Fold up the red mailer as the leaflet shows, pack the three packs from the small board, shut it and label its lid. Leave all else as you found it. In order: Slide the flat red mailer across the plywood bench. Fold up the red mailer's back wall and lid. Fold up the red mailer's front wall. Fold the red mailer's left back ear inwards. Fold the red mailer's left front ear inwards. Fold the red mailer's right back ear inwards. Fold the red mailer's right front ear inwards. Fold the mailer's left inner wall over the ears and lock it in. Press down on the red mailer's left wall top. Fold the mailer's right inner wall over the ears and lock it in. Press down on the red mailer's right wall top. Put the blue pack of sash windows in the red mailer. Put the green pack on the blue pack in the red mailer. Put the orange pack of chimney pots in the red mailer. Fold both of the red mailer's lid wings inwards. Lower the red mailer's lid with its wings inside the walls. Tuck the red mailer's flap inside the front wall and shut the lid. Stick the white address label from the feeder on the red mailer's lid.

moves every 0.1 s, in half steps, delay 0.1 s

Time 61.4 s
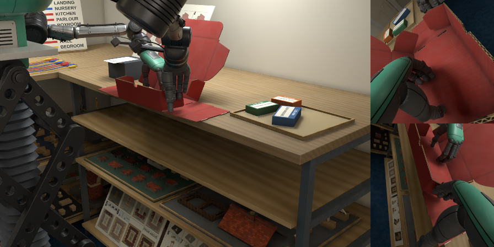C519 R489583541499600500497500600096t515488623i521606624m504605626r488606622l472603603e486512437 L474593602501600500427501568057t515489624i521418626m504417625r488417622l473415610e379538600

R462500544500536502500m500501500
R446504537500544504500i500503500
R440508531502546504500 Lt500498501
R441512525502542502500e461556520
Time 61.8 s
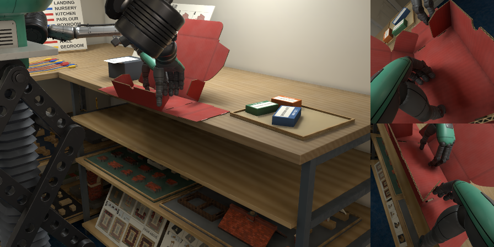C519 R483583550496600500520501598096t515488623i520605624m504607625r488606622l472603603e483522443 L474593602501600500427500568057t515489624i521418625m504417625r488417622l473415610e379538600

R445516517502538502500i501501500e461550518
R449518512500534502500
R452520508500530502500
R464516506500522502500i501499500
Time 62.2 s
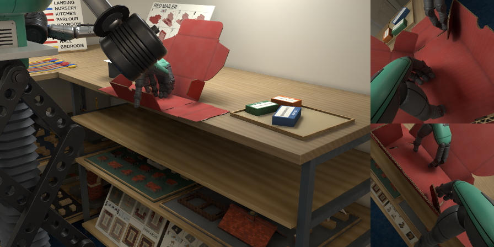C519 R471585554494600503547500588096t515488623i521607624m504607625r488606622l472603603e475532447 L474593602501600501427500568057t515489625i521417625m504417625r488417622l473415610e379538600

Li499499500
Ri501499500
R502502502500500500500i501498500 Lt500499500
Ri501497501 Li500499500m500499501
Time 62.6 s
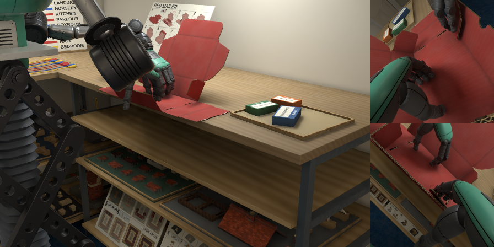C519 R466587554494600504556500583096t515488623i521607623m504607625r488606622l472603603e471537448 L474593602500600501427500568057t515489625i521417625m504417625r488417622l473415610e379538600

Ri500495502
R500500502i500494502 Lt499499500
Ri499493502
Rl500501499
